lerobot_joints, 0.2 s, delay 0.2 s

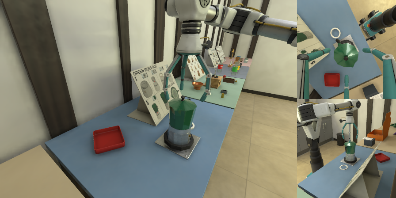R joints 111 30 -93 96 -76 94 132, 498 -33 224, 0 0 -100, -41 91 0, 124, tips 0 -68 199, 59 34 199, -59 34 199. Torso joints 286. Camera 373 439 419, 46 -78 -41, -86 -51 0
{"j1.pos": 110.9, "j2.pos": 30.0, "j3.pos": -92.8, "j4.pos": 96.2, "j5.pos": -76.1, "j6.pos": 93.9, "j7.pos": 132.3, "grip.pos": 71, "thumb_x.pos": 0.0, "thumb_y.pos": -68.5, "thumb_z.pos": 199.4, "index_x.pos": 59.1, "index_y.pos": 34.3, "index_z.pos": 199.3, "middle_x.pos": -58.7, "middle_y.pos": 34.1, "middle_z.pos": 199.3, "t1.pos": 286.4}

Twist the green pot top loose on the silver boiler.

{"j1.pos": 107.6, "j2.pos": 30.6, "j3.pos": -94.5, "j4.pos": 97.9, "j5.pos": -79.3, "j6.pos": 90.7, "j7.pos": 133.0, "grip.pos": 71, "thumb_x.pos": 0.0, "thumb_y.pos": -68.9, "thumb_z.pos": 200.0, "index_x.pos": 59.2, "index_y.pos": 34.3, "index_z.pos": 199.2, "middle_x.pos": -58.4, "middle_y.pos": 33.6, "middle_z.pos": 199.1, "t1.pos": 286.3}
